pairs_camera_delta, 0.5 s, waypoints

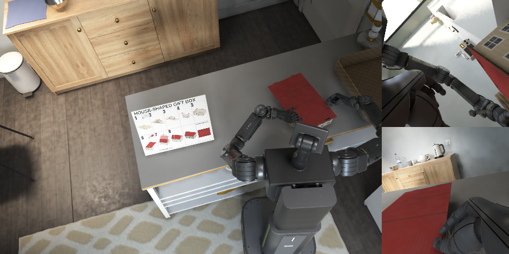R 785 -134 1927, -75 44 49, -16 -84 51, 1, tips 14 29 105, 13 49 105, 5 37 62, -8 33 55, -18 33 50. L 584 -75 1825, 91 -40 11, -39 -74 55, 42, tips 13 -2 105, 13 -77 106, 5 -37 63, -8 -34 56, -18 -33 50. Base. Camera 2518, -12 -50 -86

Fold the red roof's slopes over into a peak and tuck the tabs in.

R: position x=+0 y=+4 z=+6 rotation rx=+0.0 ry=+0.3 rz=-0.3 grip=+9 thumb thumb_x=-16 thumb_y=-9 thumb_z=-1 index index_x=+0 index_y=+0 index_z=+0 middle middle_x=+0 middle_y=+0 middle_z=+0 ring ring_x=+0 ring_y=+0 ring_z=+0 little little_x=+0 little_y=+0 little_z=+0 | L: position x=+7 y=+17 z=+10 rotation rx=+13.8 ry=-6.1 rz=+1.9 grip=+1 thumb thumb_x=+0 thumb_y=+0 thumb_z=+0 index index_x=+0 index_y=+0 index_z=+0 middle middle_x=+0 middle_y=-1 middle_z=-1 ring ring_x=+0 ring_y=+0 ring_z=+0 little little_x=+0 little_y=+0 little_z=+0 | base forward=+0 left=+0 turn_left=+0.0
